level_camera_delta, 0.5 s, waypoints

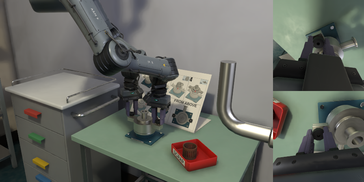R 92 492 1025, 0 100 0, -88 0 48, 27. L -31 489 1114, 0 100 0, 95 0 31, 29. Base. Camera 593, 0 32 95, 100 1 0

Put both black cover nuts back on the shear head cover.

R499500500500573500515 L500500500500573500515 B500500500
